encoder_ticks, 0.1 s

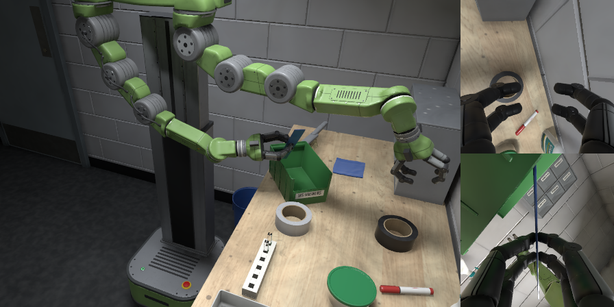R joints -83 28 9 43 -65 37 -3, 67 540 200, -32 94 14, -68 -32 66, 0, tips 18 -6 145, 18 6 146, -18 6 146, -18 -6 146. L joints 80 62 16 20 145 82 -27, 161 948 230, -10 51 -86, 28 84 46, 46, tips 19 31 131, 18 -31 131, -18 -31 131, -18 31 131. Torso joints 832. Camera 1104 737 794, -79 -32 -52, -38 93 1
1109,2363,2153,2534,1306,2468,2017,0,18,-6,145,18,6,146,-18,6,146,-18,-6,146,2961,2752,2234,2278,3696,2981,1736,46,19,31,131,18,-31,131,-18,-31,131,-18,31,131,832

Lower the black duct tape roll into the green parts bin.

1102,2383,2113,2537,1276,2547,1859,0,18,25,123,18,-37,110,-18,-37,111,-18,36,112,2967,2748,2224,2289,3714,2945,1737,46,19,31,131,18,-31,131,-18,-31,131,-18,30,131,832
